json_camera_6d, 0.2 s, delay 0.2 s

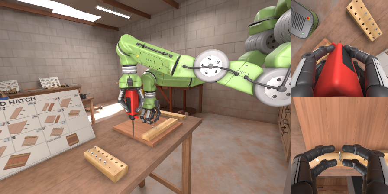R 31 145 746, 4 97 23, 65 -20 73, 14, tips 18 -16 130, 18 13 129, -18 13 129, -18 -13 129. L -57 51 573, 5 98 21, -100 7 -6, 18, tips 20 16 144, 18 -18 145, -18 -17 145, -18 18 145. Base. Camera 364, -6 -98 -21
{"right": {"position": [0.031, 0.145, 0.746], "rotation": [-0.759, -0.119, 0.640, 0.650, -0.195, 0.735], "gripper": 0.014, "thumb": [0.018, -0.016, 0.130], "index": [0.018, 0.013, 0.129], "middle": [-0.018, 0.013, 0.129], "ring": [-0.018, -0.013, 0.129]}, "left": {"position": [-0.057, 0.051, 0.573], "rotation": [0.072, 0.210, -0.975, -0.996, 0.065, -0.060], "gripper": 0.018, "thumb": [0.020, 0.016, 0.144], "index": [0.018, -0.018, 0.145], "middle": [-0.018, -0.017, 0.145], "ring": [-0.018, 0.018, 0.145]}, "base": [0.000, 0.000, 0.000]}

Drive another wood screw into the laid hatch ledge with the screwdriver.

{"right": {"position": [0.032, 0.162, 0.750], "rotation": [-0.765, -0.116, 0.634, 0.643, -0.197, 0.740], "gripper": 0.016, "thumb": [0.018, -0.016, 0.131], "index": [0.018, 0.017, 0.130], "middle": [-0.018, 0.016, 0.130], "ring": [-0.018, -0.017, 0.130]}, "left": {"position": [-0.057, 0.050, 0.573], "rotation": [0.073, 0.211, -0.975, -0.996, 0.065, -0.060], "gripper": 0.004, "thumb": [0.018, -0.014, 0.127], "index": [0.022, 0.027, 0.115], "middle": [-0.018, 0.026, 0.116], "ring": [-0.018, -0.025, 0.117]}, "base": [0.000, 0.000, 0.000]}
